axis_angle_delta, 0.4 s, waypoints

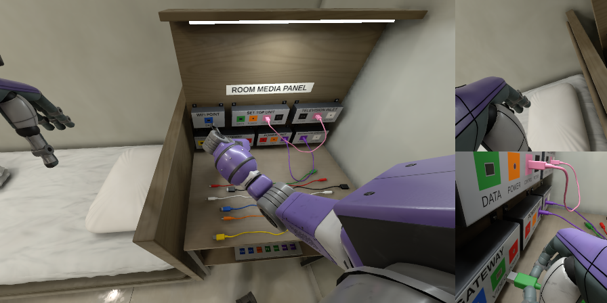R 569 -322 860, 46 -24 -86, -36 -93 7, 4, tips 18 33 107, 18 59 109, 6 45 62, -10 43 56. L 469 153 1187, 0 0 -100, -100 0 0, 96, tips 15 12 123, 21 -106 124, 4 -106 125, -13 -107 122. Base. Head -27 46. Camera 131 -36 1377, 62 -31 -72, -45 -89 0

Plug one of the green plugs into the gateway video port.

right position: 0.3 -0.3 0.0; rotation: -0.18 -0.07 0.98 0.3; gripper: 0.0; thumb: 0.1 1.4 -0.7; index: 0.3 -1.6 -1.0; middle: 0.0 0.1 -0.1; ring: 0.0 0.0 0.0
left position: 0.0 0.0 0.1
base: 0.0 0.0 0.0
